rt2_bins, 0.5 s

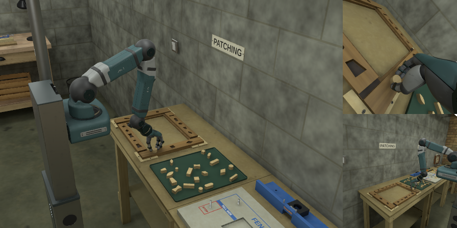R 422 82 43, -2 0 -100, 98 18 -2, 24, tips 16 25 124, 22 65 125, 4 65 125. Base. Camera -254 -1377 1073, 42 78 -46, 88 -47 0

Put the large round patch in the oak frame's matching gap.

0 128 127 126 128 128 128 230 128 128 128 128 128 128 128 128 128 128 128 128
